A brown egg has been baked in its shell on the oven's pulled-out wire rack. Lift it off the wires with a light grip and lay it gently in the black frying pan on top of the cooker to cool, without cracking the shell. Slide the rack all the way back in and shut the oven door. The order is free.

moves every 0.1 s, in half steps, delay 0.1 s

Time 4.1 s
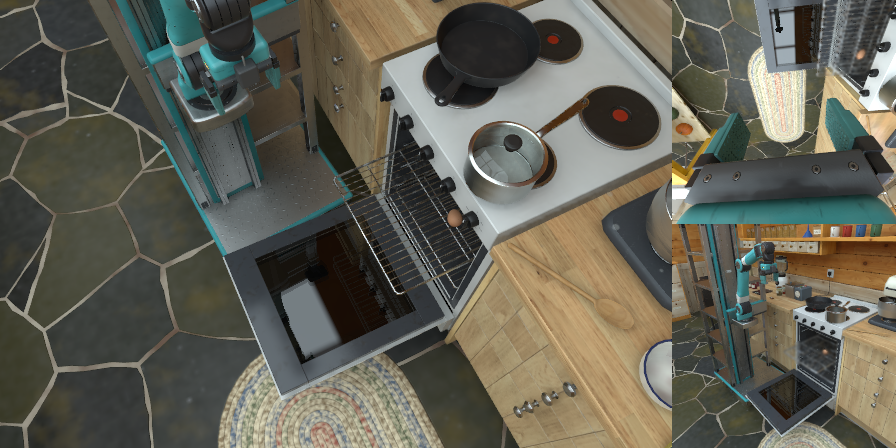C564 R456681398500600500586500552094e420660461

hold
R506510500500504500500
R515528500500508500500
R525550499500514500500
R534570500498520499496
R542586502498526499500
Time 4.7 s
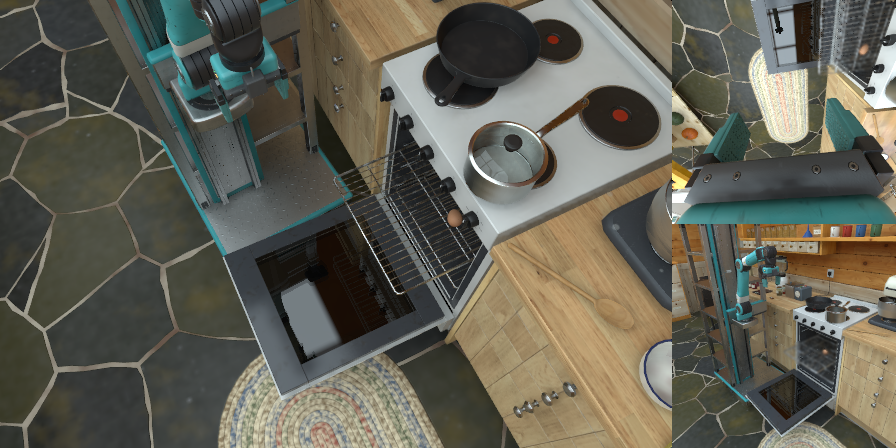C564 R461691397500600500590500543090e420660462

R547596503498528499500
R551604501499530498500
R549606504498530499496
R549604504499530496500
R547602505499528496500
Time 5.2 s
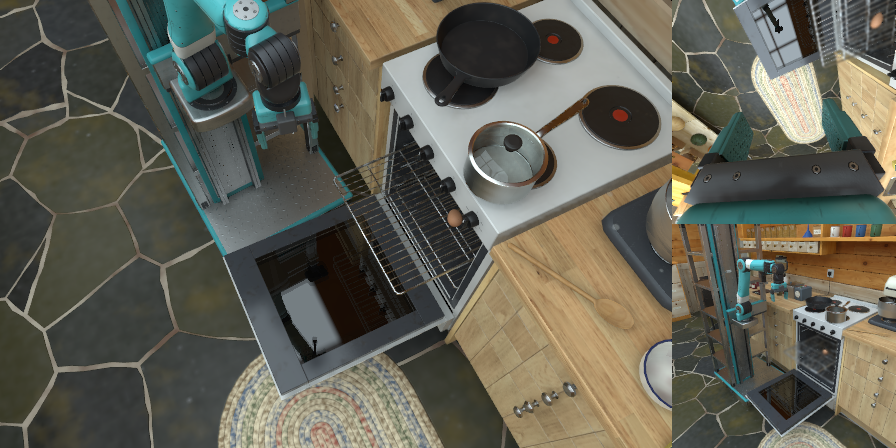C564 R473718398501600498598499518086e424661460

R547604505501530496500
R550606506502530493496
R550606508506530492500
R550606508507530489500
R553604509509530489500
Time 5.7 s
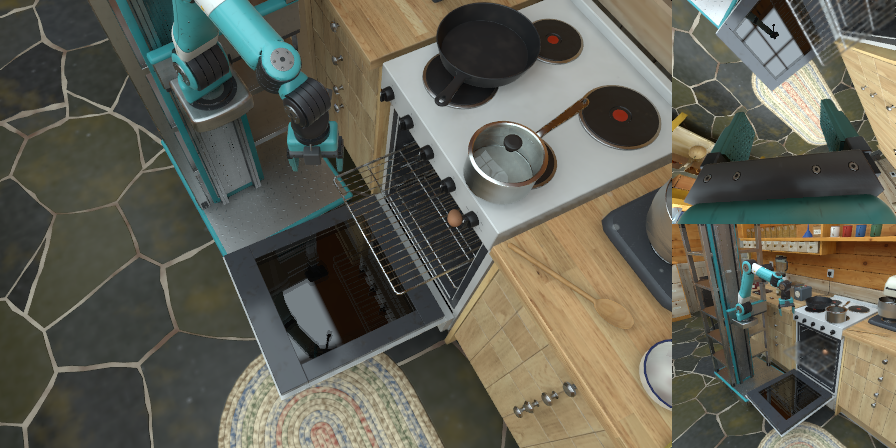C564 R486746400506600500599494490082e434665451

R553602509511528488496
R553602509513528488500
R553602509514530485500
R555602510514530483500
R557602510516530483496
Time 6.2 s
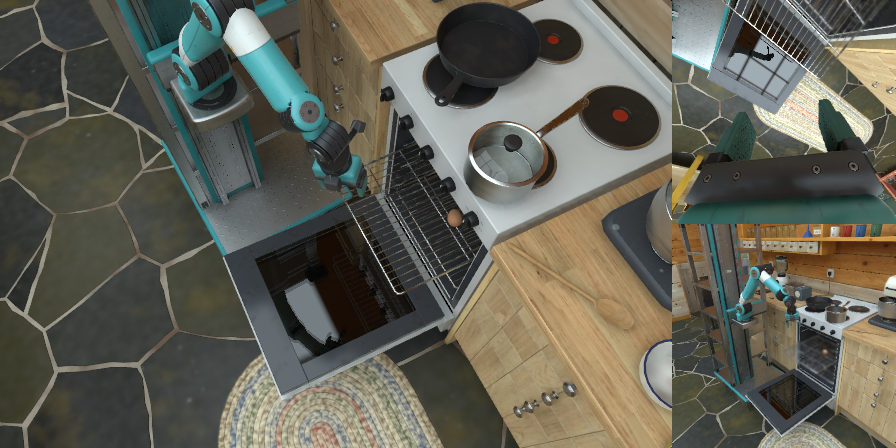C564 R502775403520597509590485460074e446675439

R558600512518530482500
R558598512518530482500
R560600513518530482500
R562596513518530482500
R562596513520530482500
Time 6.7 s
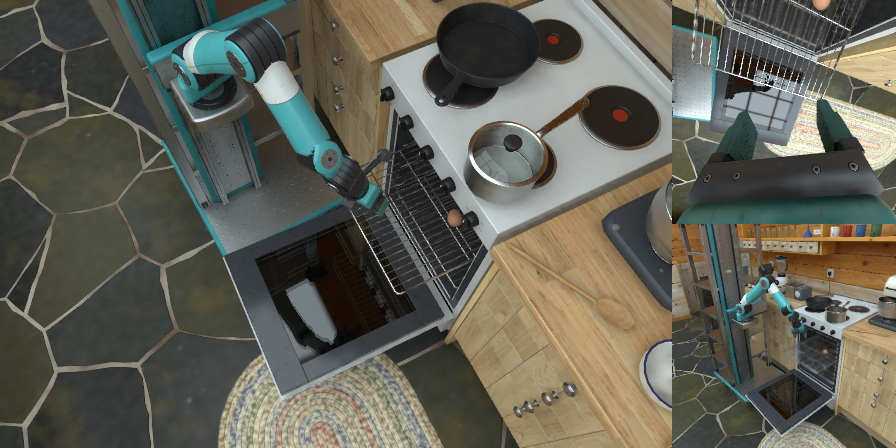C564 R517801406538591517573481435074e459692426

R562592513519530480500
R565588514519530480500
R567586515520532482500
R570586517518532482500
R570580519517530480500
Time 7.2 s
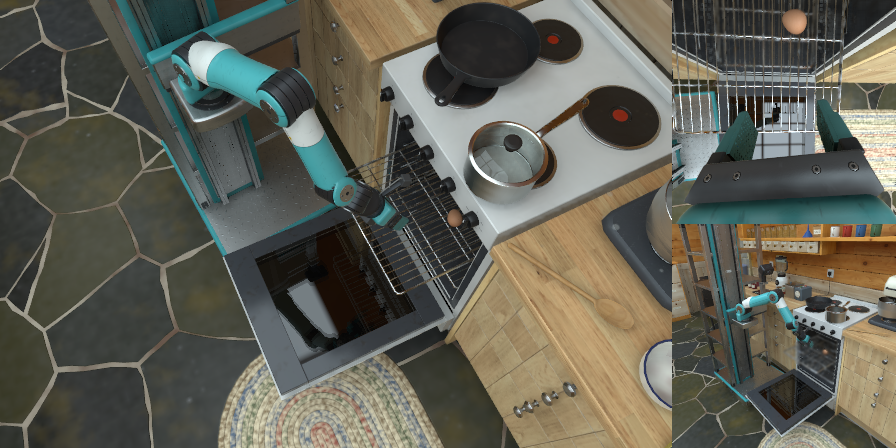C564 R532822410555582518552484416074e471716420

R575578521517530480500
R578572524517530480500
R581564526517530480500
R586562528517532480500
R586554530515530481500
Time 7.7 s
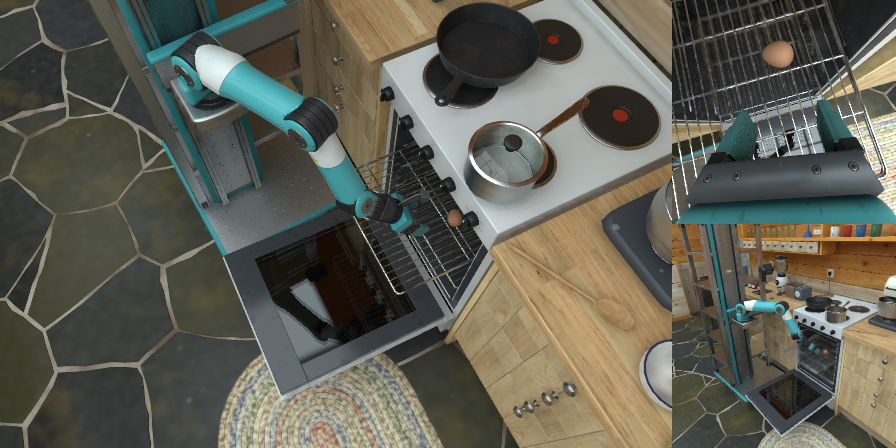C564 R553841417572568512524492403074e481742424

R580546530514526483500
R563534523511522486500
R549524519507516489500
R530510510504510493500
R514504504
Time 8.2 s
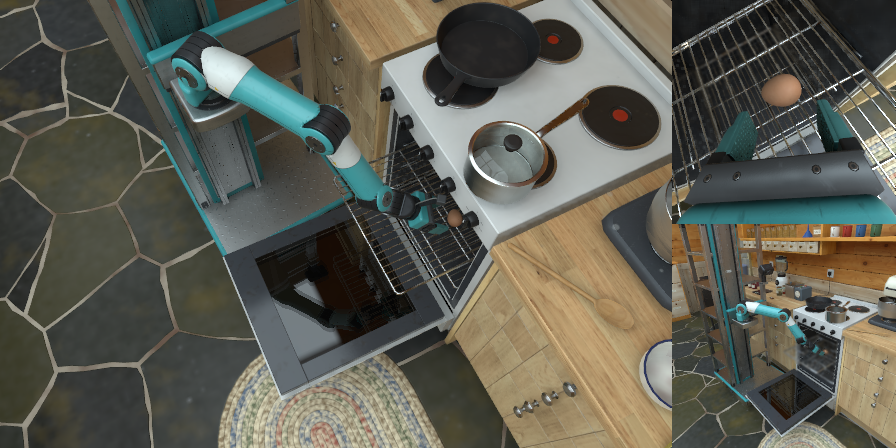C564 R568850422580559505506500400074e487757433

hold
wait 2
R504502501499500504500
R510504499499500511500
R516504499498500515500
R521504500499500519500
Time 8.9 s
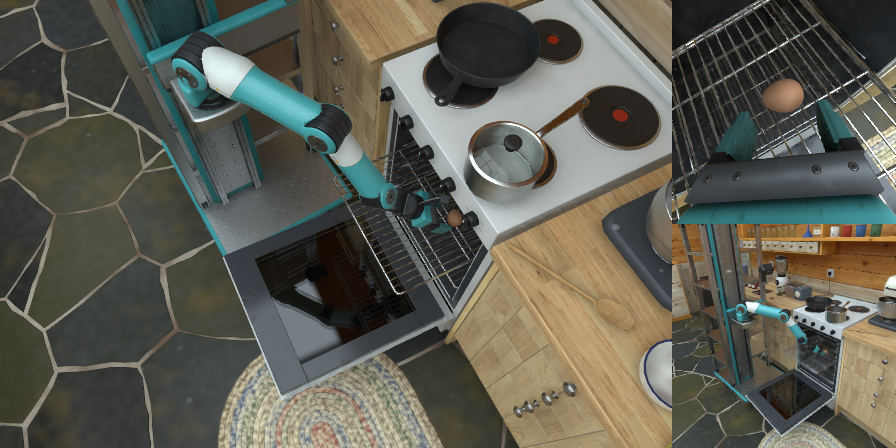C564 R569850422578563504506500400074e488757435

R524506503499498519500
R525506501499498517500
R528506502498500515500
R528506502500500513500
R525504501
